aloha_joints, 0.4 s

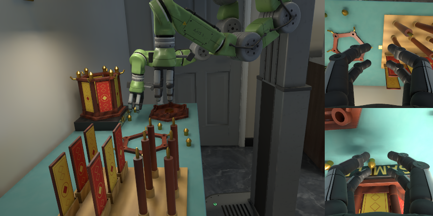R joints -9 -5 50 49 145 102 78, 553 -133 69, 17 -3 -99, 17 99 0, 32, tips 18 -24 147, 18 24 147, -18 24 147, -18 -24 147. L joints 21 -35 84 72 108 163 -11, 408 314 249, 6 -1 -100, 13 99 -1, 30, tips 18 24 146, 18 -23 147, -18 -23 147, -18 23 147. Torso joints 818. Base. Camera 422 1071 455, 0 -95 -31, -100 2 -6
[0.365, -0.613, 1.470, 1.251, 1.892, 2.853, -0.195, 0.24, 0.018, 0.024, 0.146, 0.018, -0.023, 0.147, -0.018, -0.023, 0.147, -0.018, 0.023, 0.147, -0.163, -0.086, 0.865, 0.854, 2.538, 1.773, 1.358, 0.25, 0.018, -0.024, 0.147, 0.018, 0.024, 0.147, -0.018, 0.024, 0.147, -0.018, -0.024, 0.147, 0.818, 0.000, 0.000, 0.000]

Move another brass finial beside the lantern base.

[0.366, -0.617, 1.472, 1.252, 1.892, 2.853, -0.197, 0.24, 0.018, 0.024, 0.146, 0.018, -0.023, 0.147, -0.018, -0.024, 0.147, -0.018, 0.024, 0.147, -0.090, 0.065, 0.776, 0.730, 2.574, 1.744, 1.272, 0.25, 0.018, -0.024, 0.147, 0.018, 0.024, 0.147, -0.018, 0.024, 0.147, -0.018, -0.024, 0.147, 0.818, 0.000, 0.000, 0.000]
